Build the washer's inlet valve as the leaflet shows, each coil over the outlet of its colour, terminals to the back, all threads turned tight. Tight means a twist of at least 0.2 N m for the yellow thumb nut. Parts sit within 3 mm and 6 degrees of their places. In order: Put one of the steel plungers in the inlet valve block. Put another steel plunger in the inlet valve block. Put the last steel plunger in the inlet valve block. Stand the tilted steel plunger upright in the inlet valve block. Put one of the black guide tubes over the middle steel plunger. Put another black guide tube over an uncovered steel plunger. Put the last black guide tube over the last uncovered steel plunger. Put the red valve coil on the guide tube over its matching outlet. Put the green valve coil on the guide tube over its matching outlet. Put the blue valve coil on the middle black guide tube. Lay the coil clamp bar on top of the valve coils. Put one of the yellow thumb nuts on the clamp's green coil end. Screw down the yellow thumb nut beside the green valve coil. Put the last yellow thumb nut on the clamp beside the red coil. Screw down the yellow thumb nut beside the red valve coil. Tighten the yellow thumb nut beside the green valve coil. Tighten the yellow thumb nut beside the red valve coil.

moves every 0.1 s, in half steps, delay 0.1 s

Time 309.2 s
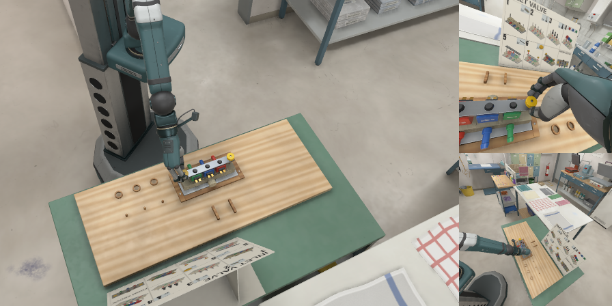C558 R488793410533594492487496401020t506530623i527564625m512566625e453688507

Rt508486501i498513500m498512499
Rt507491501i498508500m496507500
Rt505497501m496501500
Ri499500500m497498501
Rt502502500i499499500m498499500
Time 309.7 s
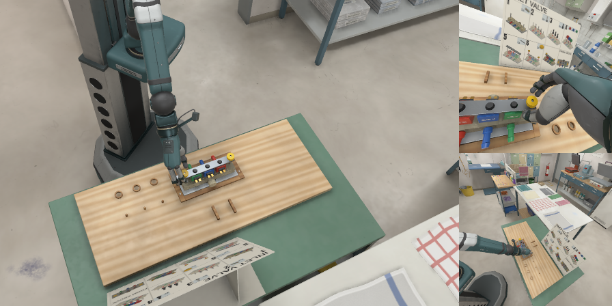C558 R488793410533594492487496401042t514518624i525575625m507575625e453688507

R506486501500496502500t501504500
R515464503499490506500t501509499i499496499m499498499
R529462510495478513500t500503500i500498500m500498500
R545478517493464522500t500507499i499496499m500495499
R558496520492458526500t500496501i500501501m500500501
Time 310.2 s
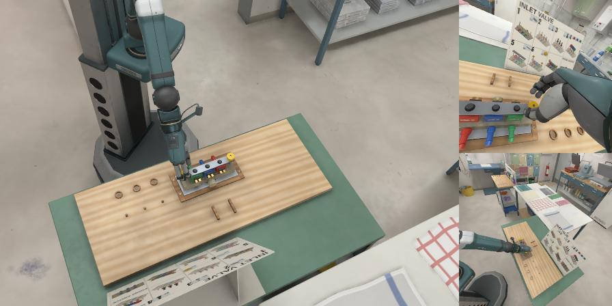C558 R494787412525597494503493400032t515525624i524571625m506572625e454686510

R560502522492456526500
R561502523490456527500
R559502526490454527500
R559502528487454525500
R559502528487456525500t500499500
